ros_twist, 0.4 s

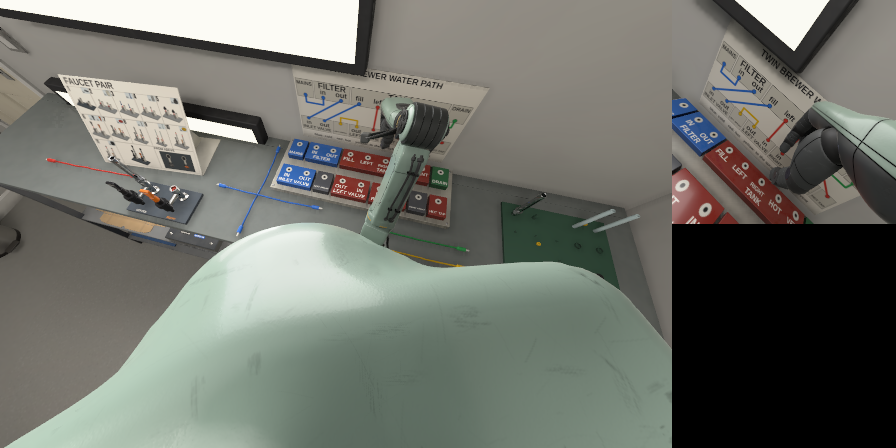R 511 -320 1148, 22 -8 -97, 91 -34 24, 16, tips 20 32 149, 20 81 150, 8 53 90, -13 48 80. Base. Camera 86 -20 1641, 38 -14 -91, -34 -94 0

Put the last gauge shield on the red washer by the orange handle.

twist: {linear: {x: -0.161, y: -0.300, z: -0.022}, angular: {x: 0.03, y: 0.04, z: -0.09}}
gripper: {position: 0.016}
thumb: {thumb_x: 0.000, thumb_y: 0.000, thumb_z: 0.000}
index: {index_x: 0.000, index_y: 0.000, index_z: 0.000}
middle: {middle_x: 0.000, middle_y: 0.000, middle_z: 0.000}
ring: {ring_x: 0.000, ring_y: 0.000, ring_z: 0.000}
cmd_vel: {linear: {x: 0.000, y: 0.000}, angular: {z: 0.000}}
